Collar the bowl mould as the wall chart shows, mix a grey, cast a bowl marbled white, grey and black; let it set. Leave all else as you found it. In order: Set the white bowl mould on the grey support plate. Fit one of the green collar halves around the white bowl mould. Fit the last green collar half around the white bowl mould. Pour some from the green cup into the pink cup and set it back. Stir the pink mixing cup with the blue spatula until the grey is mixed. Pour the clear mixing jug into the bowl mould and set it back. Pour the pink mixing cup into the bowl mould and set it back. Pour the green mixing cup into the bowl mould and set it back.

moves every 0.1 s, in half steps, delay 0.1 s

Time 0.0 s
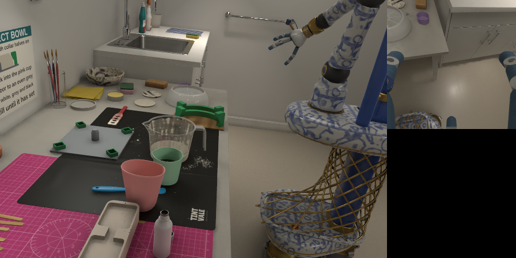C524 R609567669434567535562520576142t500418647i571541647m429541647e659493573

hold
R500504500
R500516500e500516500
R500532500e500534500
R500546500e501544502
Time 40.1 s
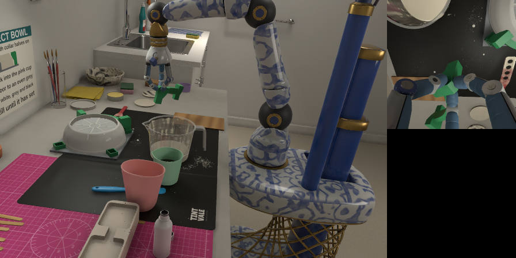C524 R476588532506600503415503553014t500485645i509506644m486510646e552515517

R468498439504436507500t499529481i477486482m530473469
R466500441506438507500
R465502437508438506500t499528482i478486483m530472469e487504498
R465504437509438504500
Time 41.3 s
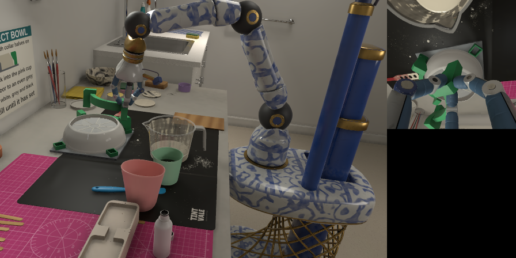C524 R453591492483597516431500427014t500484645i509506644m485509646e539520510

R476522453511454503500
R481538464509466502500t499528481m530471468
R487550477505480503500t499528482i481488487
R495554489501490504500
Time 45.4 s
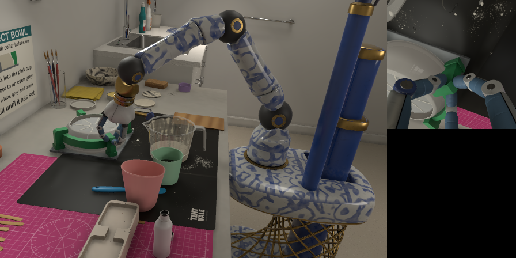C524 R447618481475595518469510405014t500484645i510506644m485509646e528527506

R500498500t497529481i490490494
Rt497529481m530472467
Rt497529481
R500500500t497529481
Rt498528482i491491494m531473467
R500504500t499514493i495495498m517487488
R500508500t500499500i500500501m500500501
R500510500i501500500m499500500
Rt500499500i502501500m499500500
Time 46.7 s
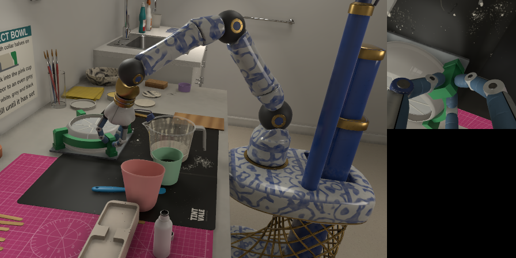C524 R447619481475595518469510405021t500480645i512507645m483511646e528527506

Rt500493501i510506501m493503500
Ri506503501
hold
hold
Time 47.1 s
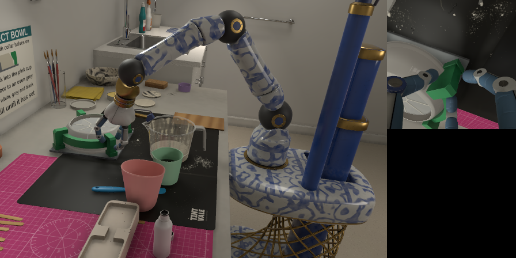C524 R447619481475595518469510405043t500470647i525514646m475515646e528527506

Ri501501500
Rm498500501
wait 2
R504480499t500499500i501501500m497500501
R507460496t500497500i502501500m496501500
R505440496i503501500
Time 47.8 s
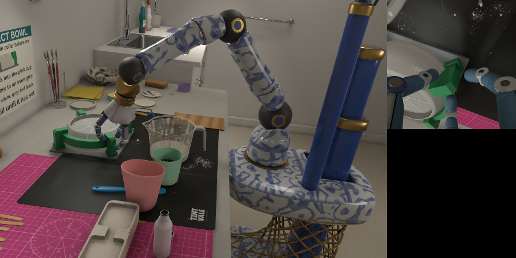C524 R448616481475595518469510405046t500470647i526515646m473515647e529527506

R503432497498504501500i502501500m499501500
R524426489492522502500t500494500i506503500m495503500
R551430475485542506500t500488500i510506500m491506500
R572442462479554508500t500484500i514508500m487508500
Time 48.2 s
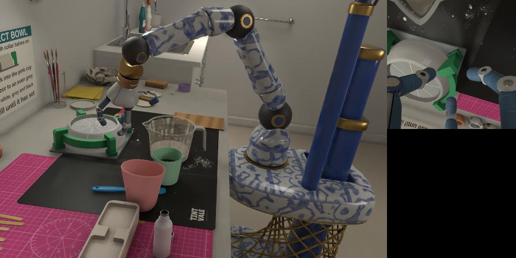C524 R451602479475595517459505409056t500464647i531518647m469518647e535523506

R581460458478560509500t500483500i515509500m485509500
R585476457476562509500t500483500i516509500m484509500
R587486454475564507500t500487500i512507500m488507500
R587496456474564505500
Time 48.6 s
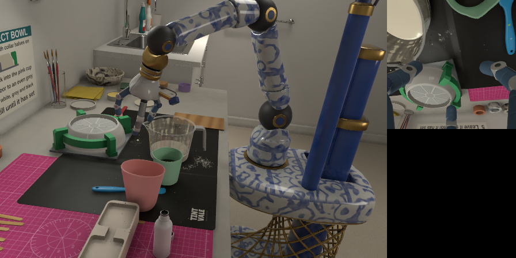C524 R468594470474596512425487435098t500442647i549528647m451528647e550516505

R585504457476564505500
R587508454476562505500
R583510455476558505500
R572514462478552504500
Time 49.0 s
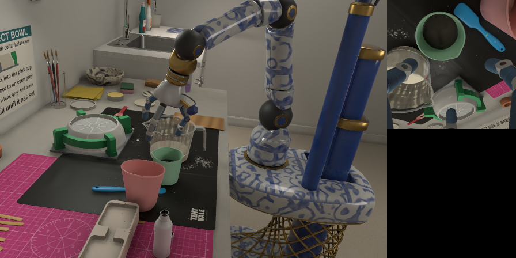C524 R486595461473596507406476478108t500438647i553531647m447531647e563512504

R560514470482544503500
R545512476487534499500
R531506485492522500500
R514502492496512499500
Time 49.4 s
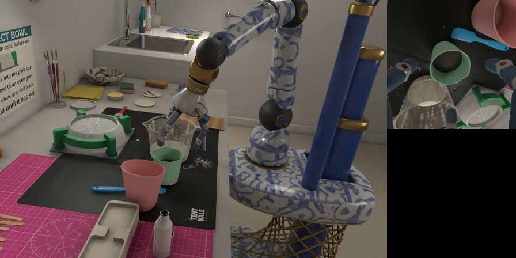C524 R498598454473596504404473509108t500438647i553531647m446531647e571511505

R504500499
hold
hold
hold
Rt500497500i503502500m497502500
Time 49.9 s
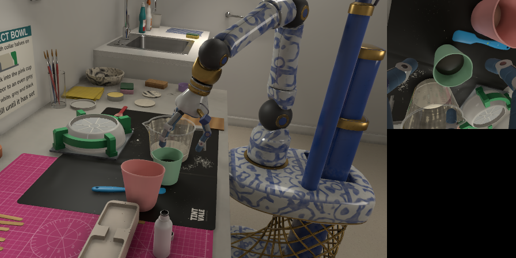C524 R499598454473596504405473513108t500438647i553531647m446531647e571511505

R500500500t500491501i508505501m492505501
Rt500485501i514508501m486508500
Rt500487500i514508499m486508499
Rt500491499
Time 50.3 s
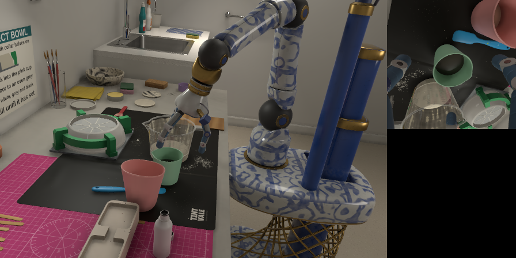C524 R499598454473596504405473513134t500425648i565538648m435537648e571511505

Rt500494499
Rt500497499
hold
R500502500500498500500t500504500i497498500m503499500
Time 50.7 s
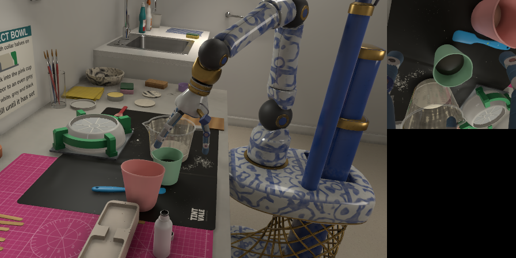C524 R499598454473596504405473512142t500418647i571541646m429541647e571511505

R498510501502490499500t500509500i492495500m507496500
R496520499504482501500t500512500i489494500m510494500
R494526500504480501500t500510500i490494500m510494500
R494528500504482499500t500507500i490494500m510494500
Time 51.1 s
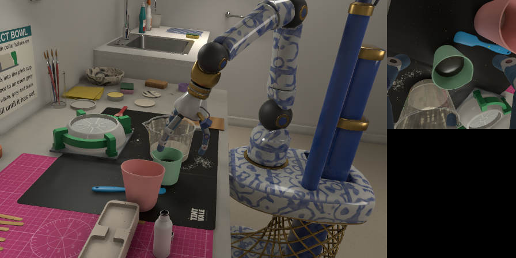C524 R499601454473596504404473504126t500429647i561535647m438536647e570511504

R494530500502484499500t500506500i490494500m510495500
R492532502502486499500t500505500i496498500m509495500
R491538505502490499500t500506500i496498500m504498500
R487546506t500507500i496498500m503498500
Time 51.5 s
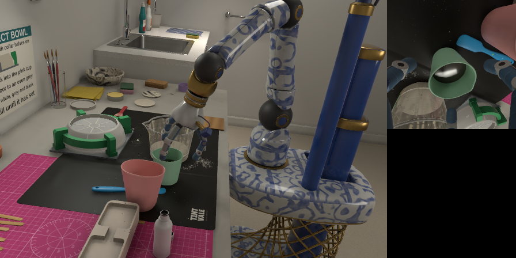C524 R497608454473596502404473492105t500437647i552530647m449529647e567512503

R487548506t500508500m504498500
R488546508t500509500i496498500
R490544507i496497500m500499500
R491536505t500500499i496498500m498501500
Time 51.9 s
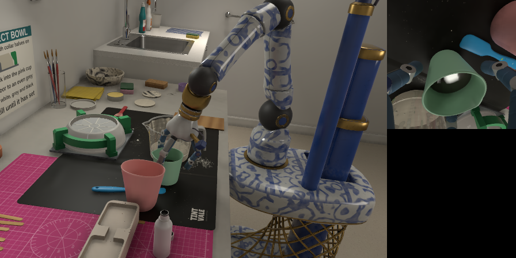C524 R494618456473596503404474491093t500447647i547527647m452528647e561513502

R494520502t500499500
Rt500501500
Rt500501500i497498500m504498500
Rt500507500i489494499m512493500
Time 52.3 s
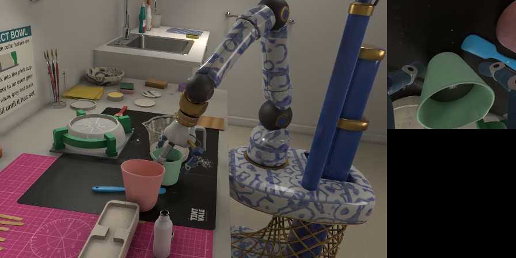C524 R493621456473596502404473492092t500448647i544526647m450529647e557514501

Rt500504500i496498500m503498500
Rt500508498i494497496m504497500
R501500502t500510492i501500500m506496497
Rt500509494m510494494
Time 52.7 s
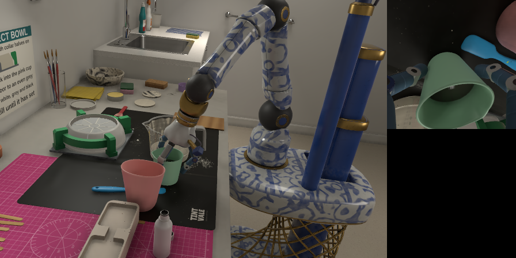C524 R493621456473596502404473491078t500454646i539523645m457525647e557514501

Rt500505501i492495499m504498500
Rt500511502i479488494m511492500
Rt500520498i471484489m520487497
Rt500522495i473484490m526485494
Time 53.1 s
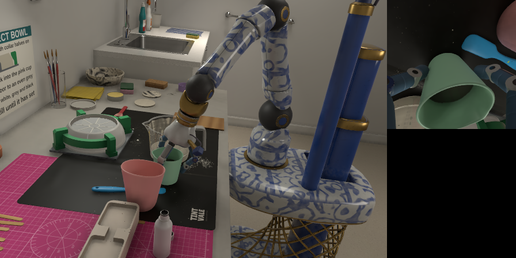C524 R493622456473596502404474492074t500456645i537522645m459523646e557514501

Rt500522494
Ri477484491
hold
hold
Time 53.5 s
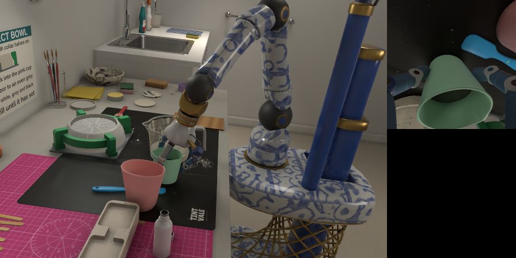C524 R493622456473596502404474491069t500458645i533521644m461524646e557514501

R502480499
R503458495
R510442483499502498500i481486493m521484494
R518438468498506494500
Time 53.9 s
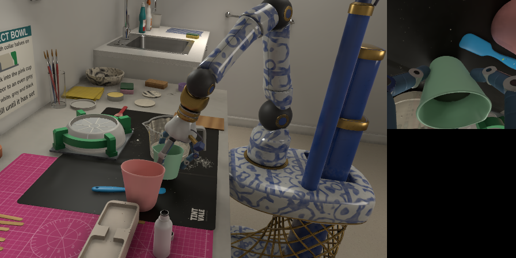C524 R494616455473596502404474492067t500458645i531520643m463523646e559513502

R529446450498510492500
R537456435498514492500
R541466426499514490500i484486493m519483493
R542470423498514486500
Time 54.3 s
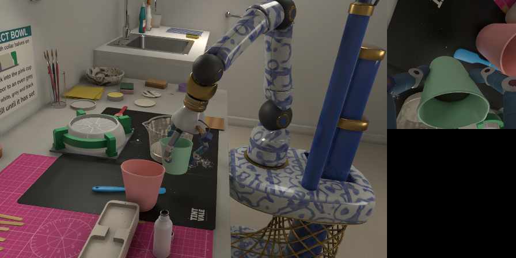C524 R501606444479598503402479500065t500458645i530519643m463523646e561513501

R534468424494514481500i485486494m519482494
R523466427492512473500
R503468437490508465500m519481493
R486474450488506460500
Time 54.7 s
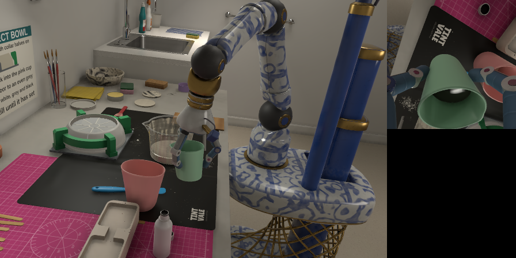C524 R507599428495600501401495509065t500457645i530518644m463523646e554516495

R475478465488504460500t500522492i481488490m524485493e418540484
R470482475489502463500
R472486483489500468500
R477490486490500474500
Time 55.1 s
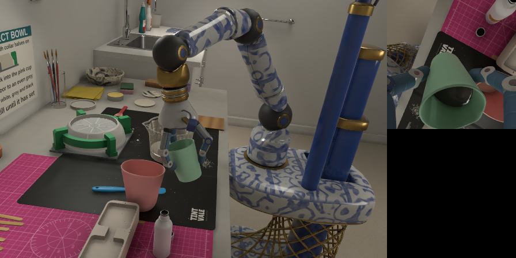C524 R503595421523597494403523511065t500459644i530518643m462524646e538524491

R483490490492500479500
R488492493496500485500
R493496496497500490500t500520492i481488490m524483492
hold
